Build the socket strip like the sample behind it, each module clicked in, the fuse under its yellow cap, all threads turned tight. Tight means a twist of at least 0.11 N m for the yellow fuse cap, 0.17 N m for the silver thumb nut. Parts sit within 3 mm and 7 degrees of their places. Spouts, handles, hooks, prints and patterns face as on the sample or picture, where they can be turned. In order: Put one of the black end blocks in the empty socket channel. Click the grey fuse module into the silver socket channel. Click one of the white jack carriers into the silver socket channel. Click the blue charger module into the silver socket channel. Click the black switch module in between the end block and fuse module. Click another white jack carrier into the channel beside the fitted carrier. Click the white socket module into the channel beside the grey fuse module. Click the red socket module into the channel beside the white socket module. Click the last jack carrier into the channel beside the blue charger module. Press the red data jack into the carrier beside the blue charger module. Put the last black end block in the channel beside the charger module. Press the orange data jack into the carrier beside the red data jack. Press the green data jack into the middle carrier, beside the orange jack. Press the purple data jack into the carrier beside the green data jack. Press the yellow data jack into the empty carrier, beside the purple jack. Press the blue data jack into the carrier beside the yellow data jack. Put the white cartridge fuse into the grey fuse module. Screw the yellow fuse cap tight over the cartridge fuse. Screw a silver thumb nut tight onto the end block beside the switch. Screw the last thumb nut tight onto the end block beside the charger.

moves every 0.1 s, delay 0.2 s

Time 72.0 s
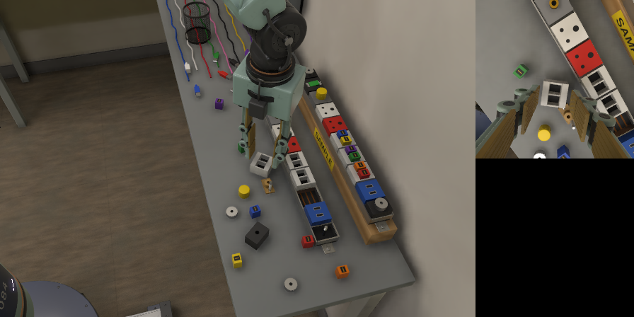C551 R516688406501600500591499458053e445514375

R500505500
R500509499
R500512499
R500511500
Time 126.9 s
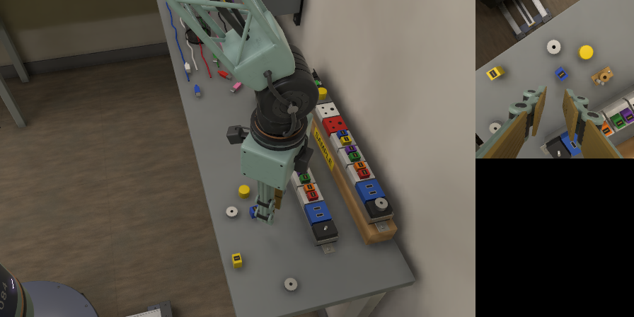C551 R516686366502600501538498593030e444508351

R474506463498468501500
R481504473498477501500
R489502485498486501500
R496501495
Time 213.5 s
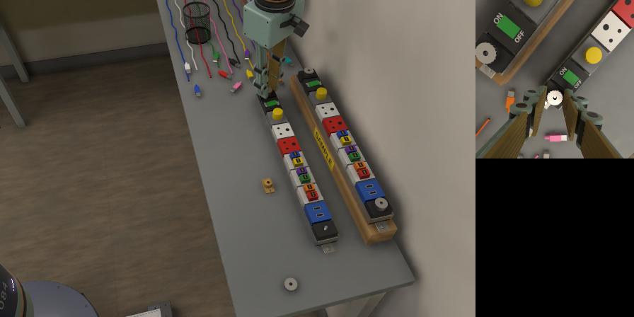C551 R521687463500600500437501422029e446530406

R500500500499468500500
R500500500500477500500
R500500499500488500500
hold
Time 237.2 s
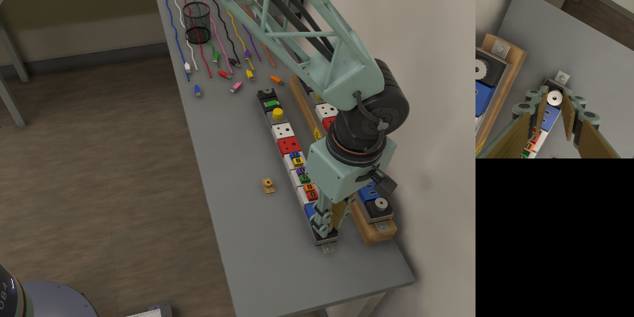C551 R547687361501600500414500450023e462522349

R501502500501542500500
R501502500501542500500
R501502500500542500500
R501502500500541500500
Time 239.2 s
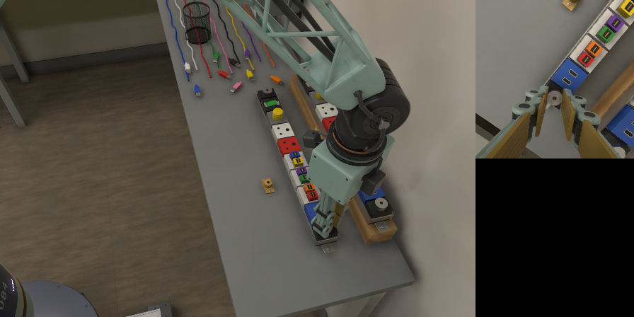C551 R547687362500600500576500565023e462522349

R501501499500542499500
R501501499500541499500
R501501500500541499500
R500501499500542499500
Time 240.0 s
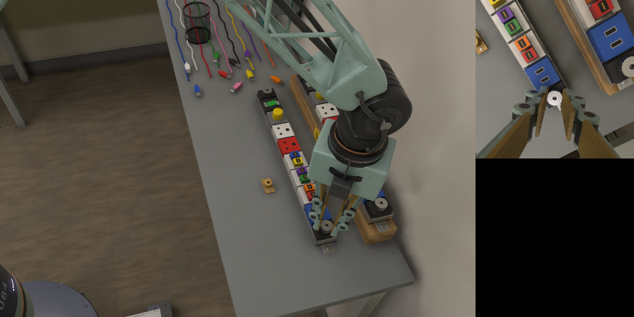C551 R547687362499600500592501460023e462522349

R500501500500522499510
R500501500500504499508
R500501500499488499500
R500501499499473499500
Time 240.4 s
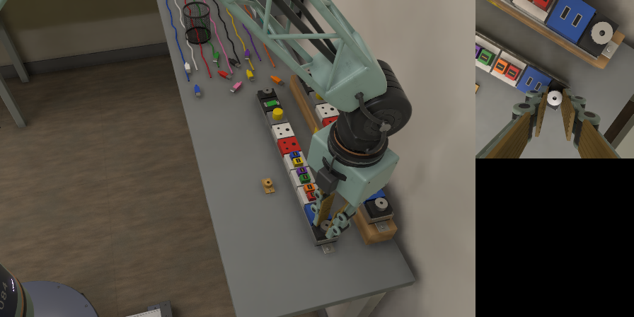C551 R547687361500600501559501419023e462522348

R500500500500464500500
R500500500500460500500
R500500500500459500500
R500500500500458500500
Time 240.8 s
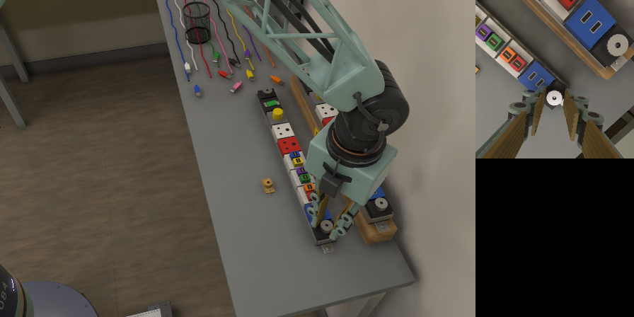C551 R547688361500600500581500441031e462522348

R500500500500459500500
R500501500500459500500
R500500500500459500500
R500500500500459500500
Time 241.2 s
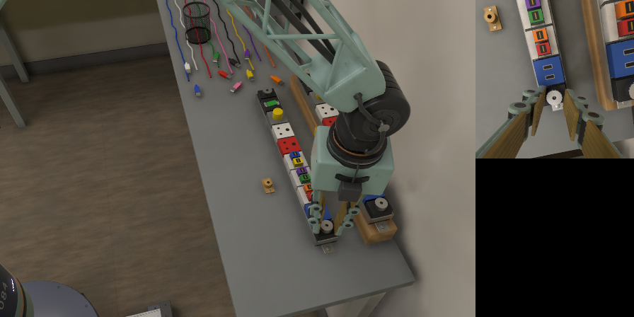C551 R547688361500600500600500497031e462522348

R500500500500459500500
R500500500499459500500
R500500500499459500500
R500500500500459500500
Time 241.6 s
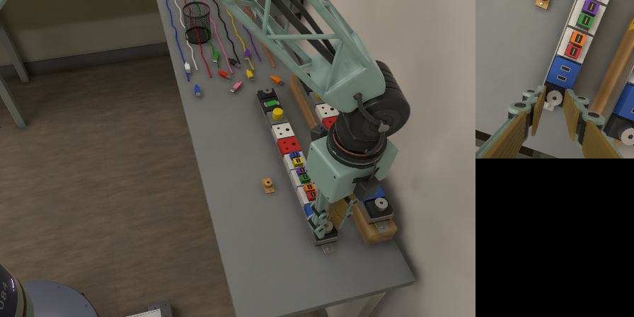C551 R547688361500600500585500553031e462522348

R500500500500459500500
R500500500500459500500
R500500501500459500500
R500500500500459500500
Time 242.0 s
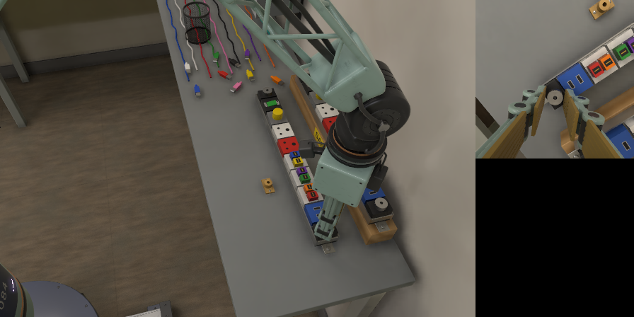C551 R547688361500600500540500592031e462522349

R500500500500459500500
R500500500500459500500
R500500500500459500500
R500500500500459500500
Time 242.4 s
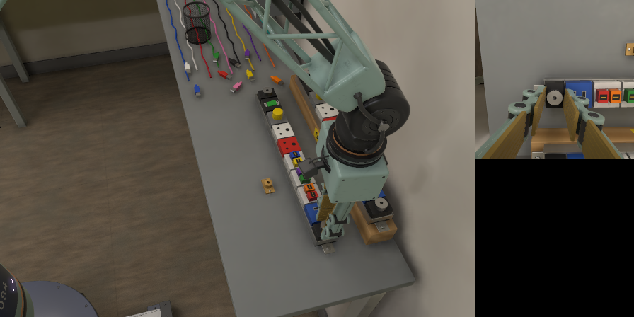C551 R547688361500600500482500598031e462522349

R500500500500459500500
R500500500500459500500
R500500500500459499500
R500500500500459499500
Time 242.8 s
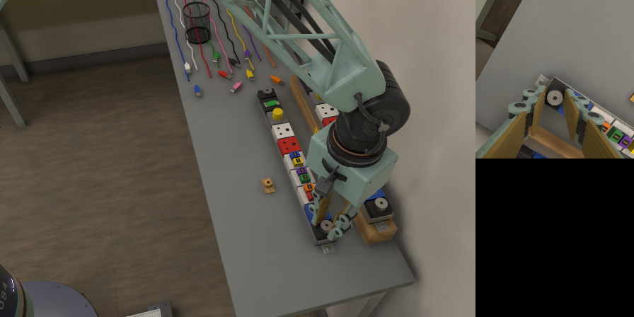C551 R547688361500600500436500577031e462522348

R500500500499459500500
R500500500499459500500
R500500500500459500500
R500500499500459500500
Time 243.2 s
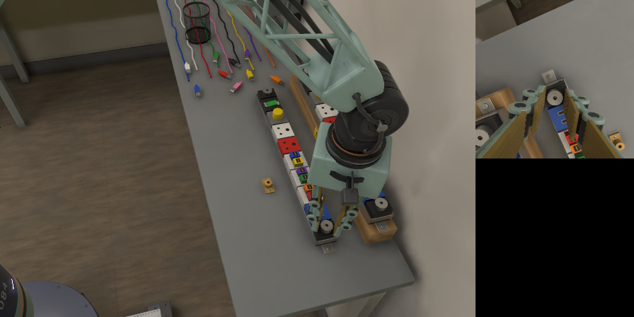C551 R547688361501600500402501520031e462522349

R500500500500459500500
R500500500500459500500
R500500500500460500500
R500500500500460500500
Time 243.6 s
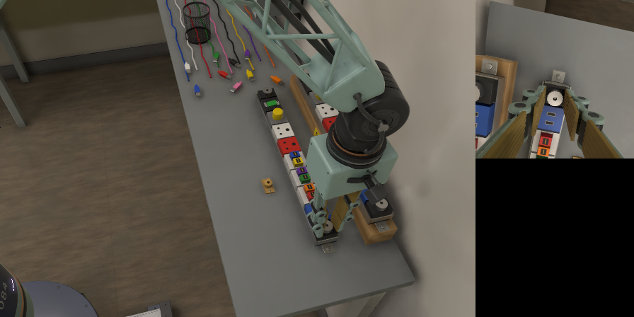C551 R547688361500600500408500462031e462522348

R500500500500460500500
R500500500500467500500
R500500500500477500500
R500500500500488500500
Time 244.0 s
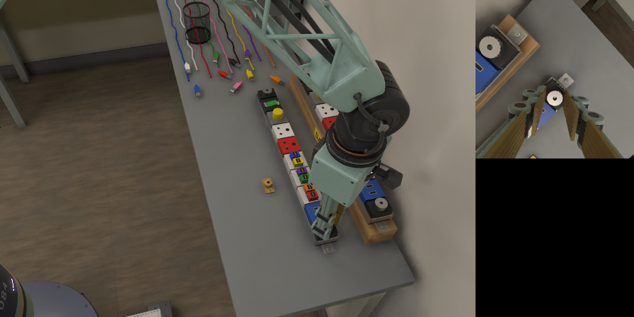C551 R547688361500600500444500417031e462522348

hold
hold
R500500500500501500486
hold
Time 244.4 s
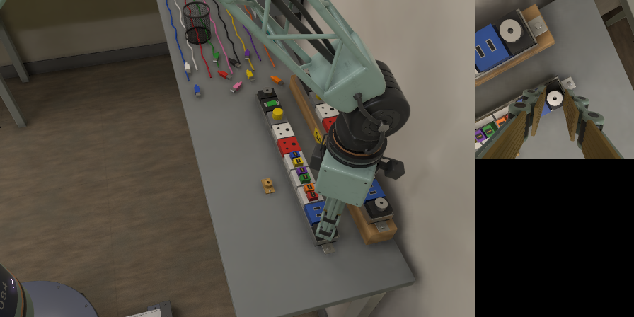C551 R547688361500600500463500407031e462522348

hold
hold
hold
hold
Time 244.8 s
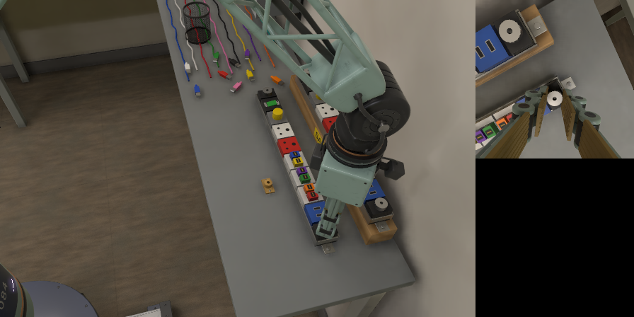C551 R547688361500600500463500407024e462522348

R500500500500500500490
hold
hold
R500500500500508500500
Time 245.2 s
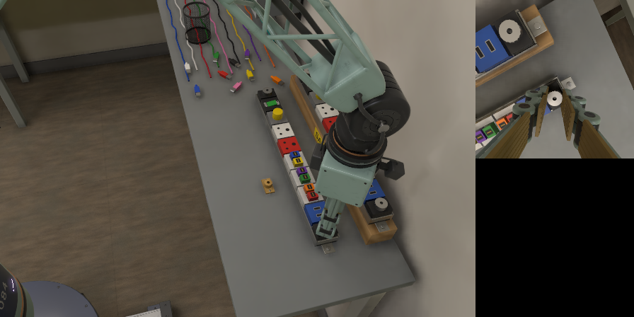C551 R547688361500600500463500407023e462522348

R500501500500517500500
R500501500500527500500
R500501500500535500500
R500501500500540500500
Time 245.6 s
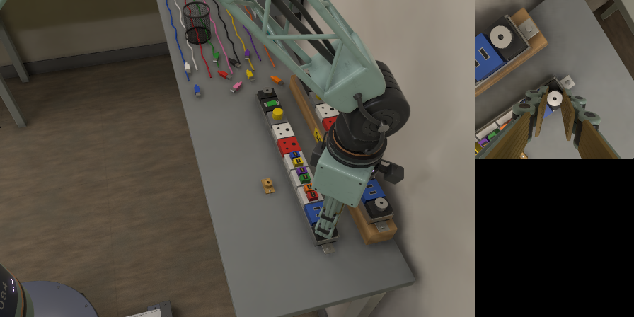C551 R547688361500600500448500414023e462522348

R500501500500541500500
R500501500500541500500
R500501500500540500500
R500501500500540500500
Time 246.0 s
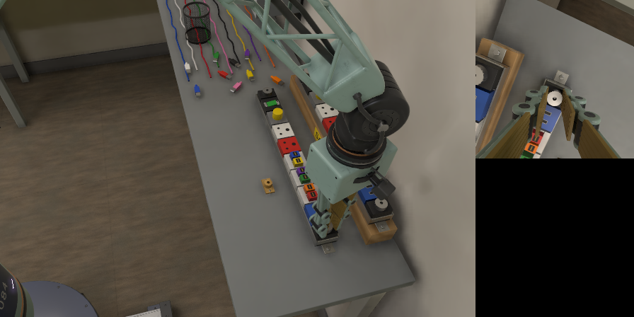C551 R547688361500600500410500456023e462522348

R501501501500540500500
R501501501500541500500
R501501500500541500500
R501501500500540500500
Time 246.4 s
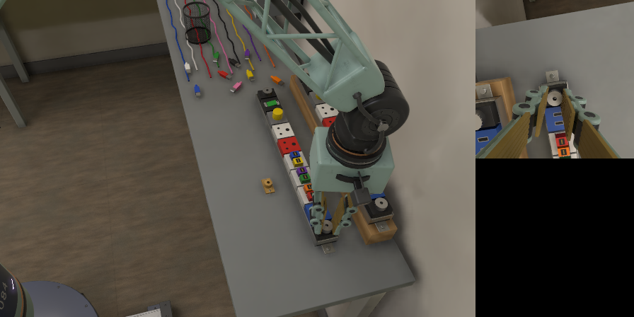C551 R547688361500600500401500512023e462522349

R501501500501540500500
R501501500501540500500
R501501500501541500500
R501501500500541500500
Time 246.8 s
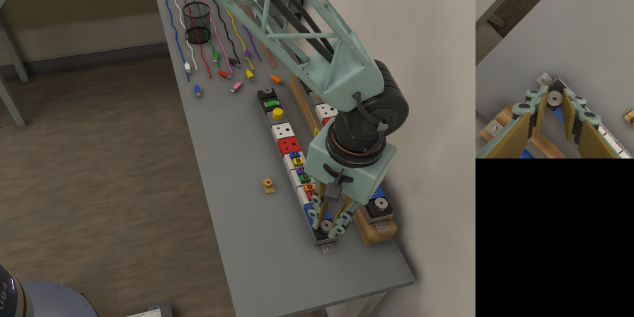C551 R547688361500600500424500565023e462522349

R501501500501540500500
R501501500501540500500
R501501500501540500500
R501501500501540500500
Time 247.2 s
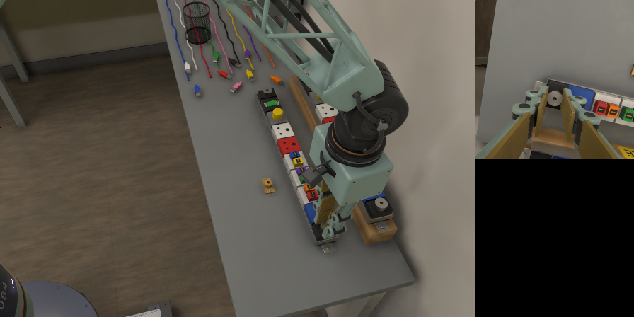C551 R547688361500600500472500596023e462522349

R501501500501540500500
R501501500501541500500
R501500500501541499500
R501500500501540499500
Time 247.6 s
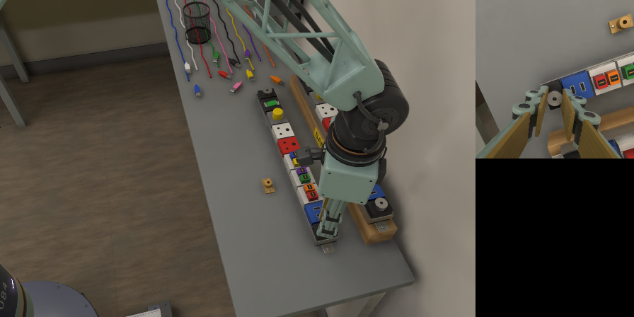C551 R547688361500600499530501595023e462522349

R501500499501540499500
R501500499501540499500
R501500499501541499500
R501500499501540499500
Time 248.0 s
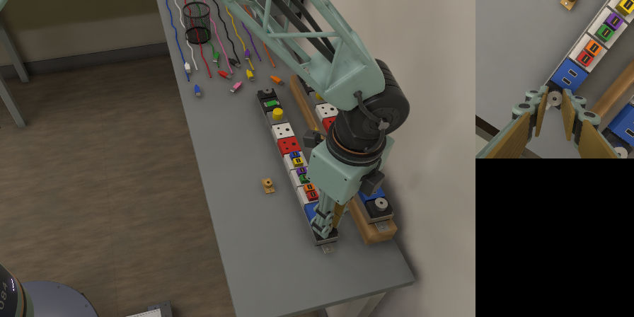C551 R547688362500600499578501563023e462522349

R501500499501540499500
R501500499501540499500
R501500499500541499500
R500500499500541499500
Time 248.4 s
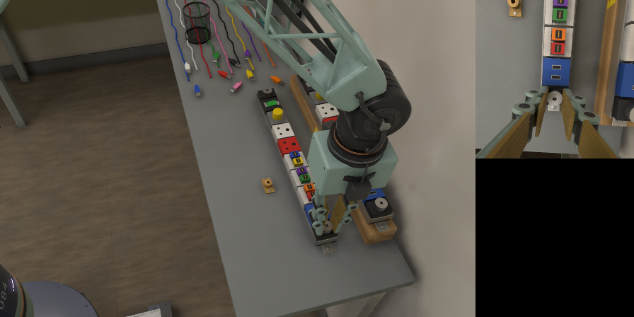C551 R547688362499600500599501510023e462522349

R500500499500540499500
R500500499500540499500
R500500499500540499500
R500500499500541499500
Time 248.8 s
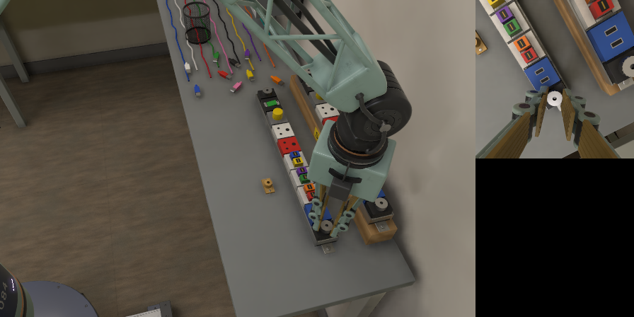C551 R547688362499600500589501454023e462522349

R500500499500539499500
R500500499499532499500
R500500500499522499510
R500500500499505499508
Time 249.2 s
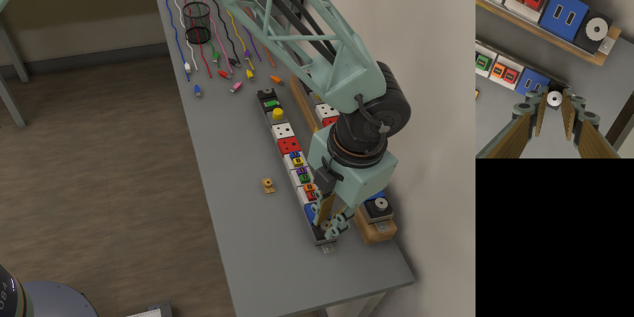C551 R547688361500600501550501413023e462522348

R500499500499488499500
R500499500499472500500
R500499500500463500500
R500501500500459500500
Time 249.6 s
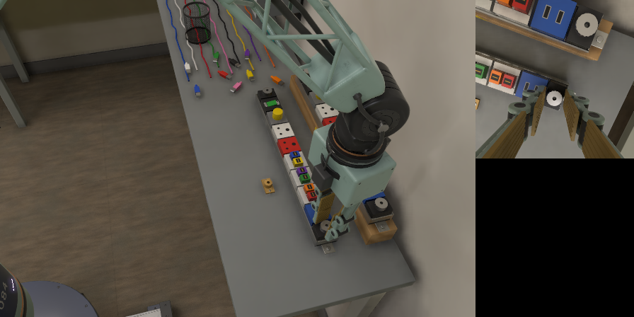C551 R547688361500600500549500413031e462522348

R500500499500459500500
R500500500500459500500
R500500500500459500500
R500500500500459499500
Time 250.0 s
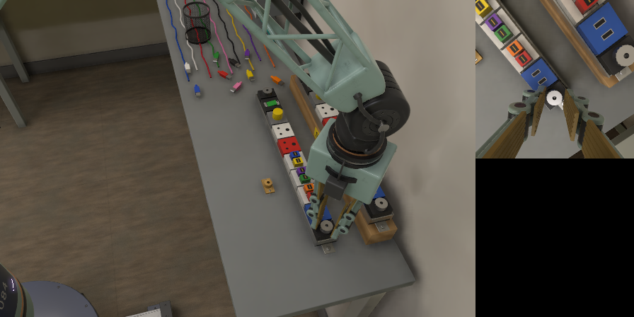C551 R547688361500600500589500454031e462522348

R500500500500459499500
R500500500499459500500
R500500500499459500500
R500500500500459500500
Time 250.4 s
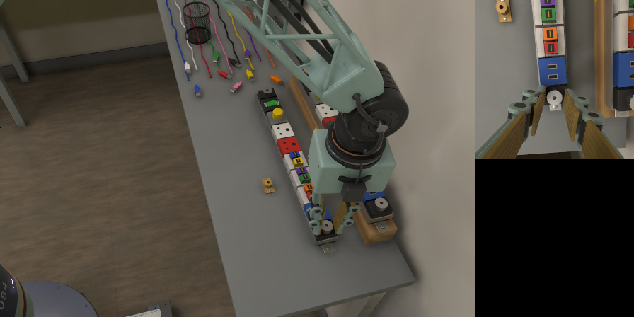C551 R547688361501600500599499512031e462522348

R500500500500459500500
R500500500500459500500
R500500500499459500500
R500500500500459500500
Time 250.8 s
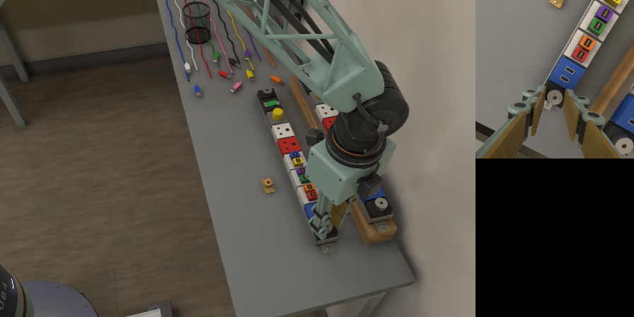C551 R547688361501600500576499566031e462522348

R500500501500459500500
R500500500500459500500
R500500500500459500500
R501500500499459500500
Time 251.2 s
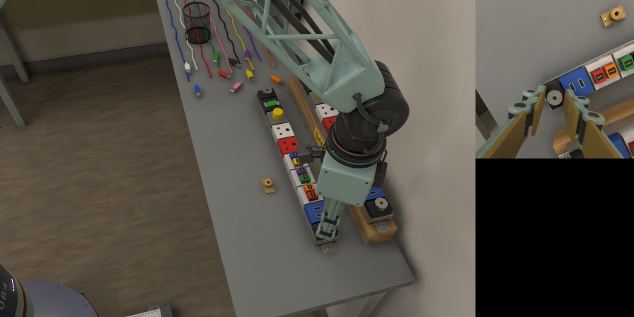C551 R547688361501600500526500597031e462522348

R500500500499459500500
R500500500500459500500
R500500499500459500500
R500500500500459500500
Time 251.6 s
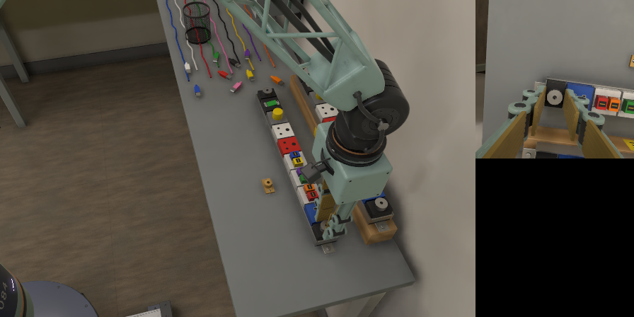C551 R547688362500600500467500595031e462522349

R500500501500459500500
R500500500500459500500
R500500500500459500500
R500500500500459500500
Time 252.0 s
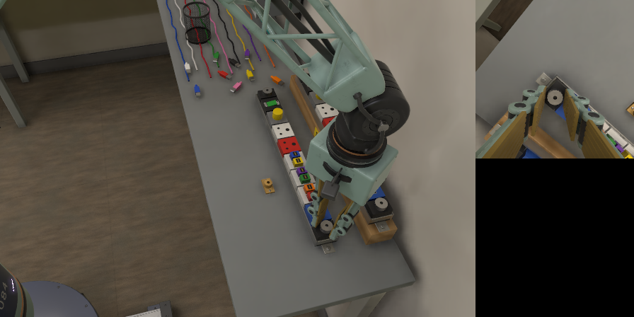C551 R547688361500600500420500560031e462522348

R500500500499459500500
R500500500499459500500
R500500500500459500500
R500500500500459500500
